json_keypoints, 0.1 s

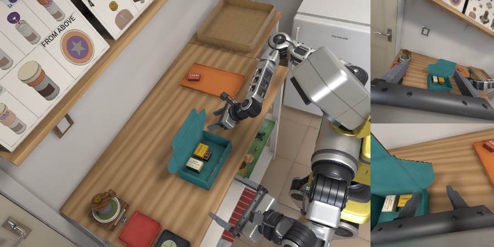R 516 -50 116, 77 3 -64, 4 -100 -1, 67. L 294 363 393, 93 -30 -22, -27 -95 16, 110. Base. Camera 134 677 1203, 36 -49 -79, -90 -40 -16
{"right": {"points": [423.5, -54.0, 192.5, 514.1, -6.6, 116.1, 517.2, -93.6, 115.4]}, "left": {"points": [182.9, 399.1, 420.3, 277.0, 301.6, 403.7, 311.6, 425.2, 383.1]}, "base": [0.0, 0.0, 0.000]}

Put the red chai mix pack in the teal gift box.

{"right": {"points": [436.9, -107.9, 190.5, 525.7, -56.3, 114.6, 533.5, -143.0, 114.6]}, "left": {"points": [183.1, 398.9, 420.3, 277.2, 301.5, 403.6, 311.7, 425.1, 383.0]}}
